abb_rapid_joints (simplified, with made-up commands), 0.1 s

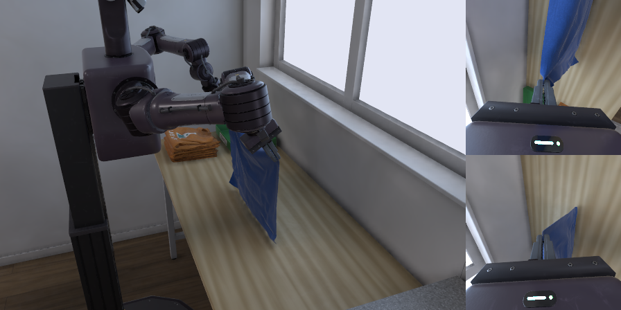R joints 112 53 -106 133 -75 -21 77, 462 -172 330, 53 1 -85, -85 -3 -53, 2. L joints 101 63 -93 136 -83 -23 74, 452 213 335, 53 2 -85, -85 -3 -53, 2. Torso joints 829. Base. Camera -16 -1163 892, 29 84 -45, 94 -33 -1
T_ROB_R: MoveAbsJ [111.9,53.2,-106.4,133.4,-75.0,-20.8,76.6], v10, fine, tool0;
T_ROB_R: g_MoveTo 2.5;
T_ROB_L: MoveAbsJ [101.3,62.7,-93.4,136.0,-82.5,-22.7,73.9], v10, fine, tool0;
T_ROB_L: g_MoveTo 2.1;
Set_torso [829.0];
Set_base [0.0,0.0,0.0];

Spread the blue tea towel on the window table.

T_ROB_R: MoveAbsJ [112.0,53.2,-106.3,133.4,-75.1,-20.8,76.7], v10, fine, tool0;
T_ROB_R: g_MoveTo 1.4;
T_ROB_L: MoveAbsJ [101.3,62.7,-93.4,136.0,-82.5,-22.8,73.9], v10, fine, tool0;
T_ROB_L: g_MoveTo 0.5;
Set_base [-0.1,0.2,0.0];
